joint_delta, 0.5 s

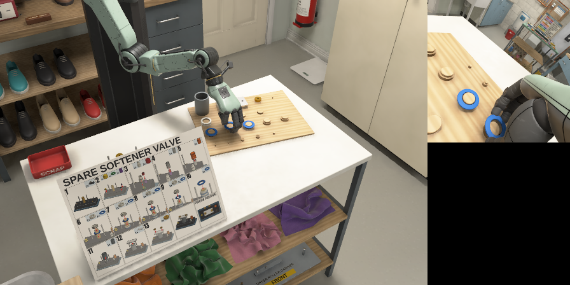R joints -73 21 90 -16 -78 26, 304 590 38, 0 0 -100, 70 71 0, 35, tips 20 30 148, 32 84 150, 8 84 150, -14 52 67. Torso joints 631. Base. Camera 1536 791 1042, -73 -16 -66, -20 98 -1

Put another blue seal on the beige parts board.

R500495489499517506502t500499500i500501500m500501500r500500500 B500500500
